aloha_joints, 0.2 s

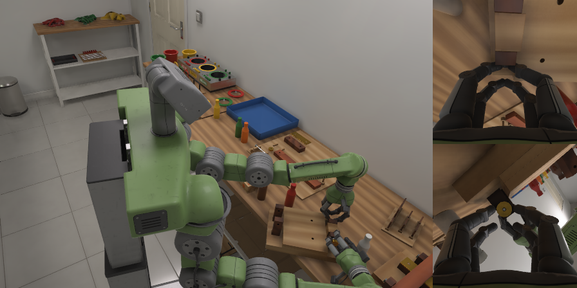R joints 25 0 73 22 117 -122 -97, 587 -167 78, 28 92 -27, -71 39 59, 30, tips 18 -23 146, 18 23 146, -18 22 147, -18 -22 147. L joints -25 55 25 29 56 -142 53, 634 -57 69, -1 1 -100, -89 46 1, 6, tips 19 11 144, 18 -11 145, -18 -4 146, -18 5 145. Torso joints 608. Base. Camera -41 -665 961, 25 76 -59, 96 -29 4
[-0.431, 0.960, 0.442, 0.508, 0.974, -2.485, 0.923, 0.05, 0.019, 0.011, 0.144, 0.018, -0.011, 0.145, -0.018, -0.004, 0.146, -0.018, 0.005, 0.145, 0.430, -0.008, 1.273, 0.392, 2.040, -2.133, -1.700, 0.24, 0.018, -0.023, 0.146, 0.018, 0.023, 0.146, -0.018, 0.022, 0.147, -0.018, -0.022, 0.147, 0.608, 0.000, 0.000, 0.000]

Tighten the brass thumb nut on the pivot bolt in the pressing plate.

[-0.431, 0.960, 0.442, 0.508, 0.973, -2.484, 0.925, 0.00, 0.019, -0.025, 0.119, 0.017, 0.041, 0.091, -0.018, 0.048, 0.088, -0.018, -0.047, 0.090, 0.427, -0.157, 1.321, 0.595, 1.936, -2.042, -1.952, 0.24, 0.018, -0.024, 0.146, 0.018, 0.023, 0.147, -0.018, 0.023, 0.147, -0.018, -0.023, 0.147, 0.608, 0.000, 0.000, 0.000]
